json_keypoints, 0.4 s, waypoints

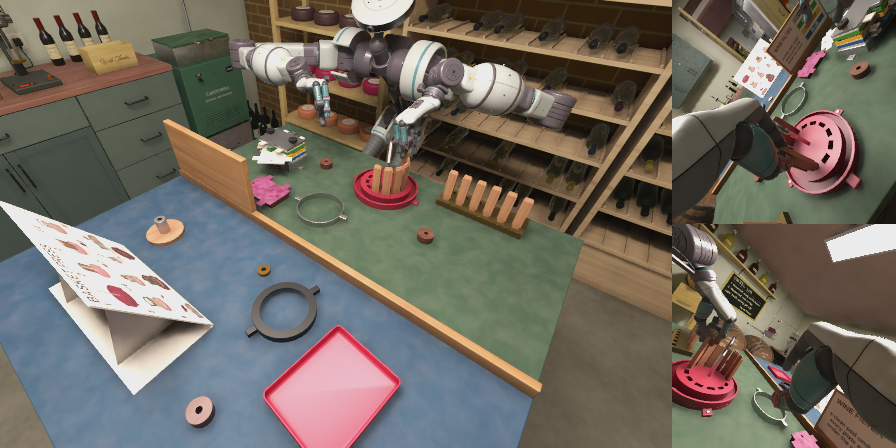R 654 107 194, 38 60 -70, 39 59 71, 24, tips 21 27 153, 22 89 154, 8 54 93. L 581 391 133, 21 21 -96, -93 36 -12, 0, tips 22 -47 152, 25 -72 154, 9 -56 79. Base. Camera 1450 778 660, -58 -45 -67, -62 79 1
{"right": {"points": [607.9, 35.8, 278.9, 645.6, 94.3, 178.7, 662.6, 120.2, 209.9], "thumb": [21.2, 27.1, 153.5], "index": [22.1, 88.5, 154.3], "middle": [8.4, 54.3, 93.0]}, "left": {"points": [555.8, 365.8, 247.6, 571.4, 394.5, 131.7, 590.0, 387.4, 134.1], "thumb": [21.7, -46.9, 152.5], "index": [24.7, -72.4, 154.2], "middle": [8.9, -55.7, 78.9]}, "base": [0.0, 0.0, 0.000]}

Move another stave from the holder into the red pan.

{"right": {"points": [607.9, 35.8, 278.9, 645.6, 94.5, 178.9, 662.5, 120.1, 209.7], "thumb": [21.5, 26.9, 153.2], "index": [22.1, 88.8, 154.5], "middle": [8.4, 54.3, 93.3]}, "left": {"points": [555.8, 366.0, 243.6, 571.3, 394.7, 127.7, 590.0, 387.4, 130.2], "thumb": [26.7, -77.9, 139.0], "index": [30.7, -41.3, 139.7], "middle": [8.9, -54.9, 79.4]}, "base": [0.0, 0.1, 0.000]}
